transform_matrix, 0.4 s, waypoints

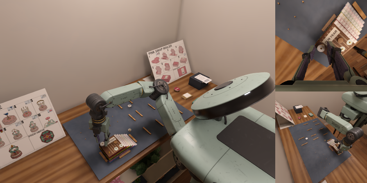R 558 266 921, 0 0 -100, -78 -63 0, 36. Base. Camera -26 522 1685, 62 -51 -60, -64 -77 1
matrix: 0.626 -0.780 -0.004 0.558 -0.780 -0.626 -0.001 0.266 -0.001 0.004 -1.000 0.921; gripper: 0.036
base: 0.000 0.000 0.000

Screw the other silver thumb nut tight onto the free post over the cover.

matrix: 0.912 -0.411 0.001 0.632 -0.411 -0.912 -0.003 0.145 0.002 0.002 -1.000 0.916; gripper: 0.037
